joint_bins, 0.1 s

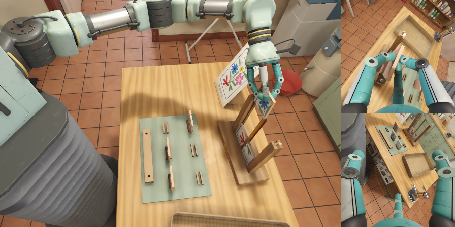R joints 18 65 19 134 -89 96 -140, 329 -236 373, 24 80 -55, 96 -27 3, 142, tips 0 -82 147, 71 41 147, -71 41 147. L joints 82 61 -66 57 -87 85 -114, 637 449 325, 52 -56 -64, -4 -76 64, 2, tips 0 6 146, 13 -7 147, -6 -3 146. Torso joints 445. Base. Camera 565 -2 802, -25 48 -84, 88 48 1

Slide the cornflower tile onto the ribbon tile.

128 128 128 128 128 128 128 255 128 128 128 128 128 128 128 128 128 128 128 127 127 127 129 128 8 128 128 128 128 128 128 128 128 128 128 128 128 128
